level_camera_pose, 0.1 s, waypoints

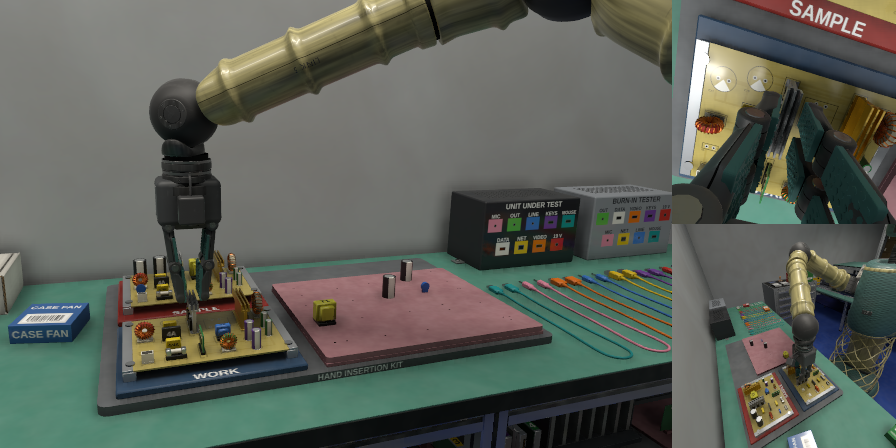R -193 260 719, 0 100 0, 94 0 35, 17. Camera 359, 1 23 97, 100 -3 0
R452565430500600500594500535017

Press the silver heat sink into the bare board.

hold
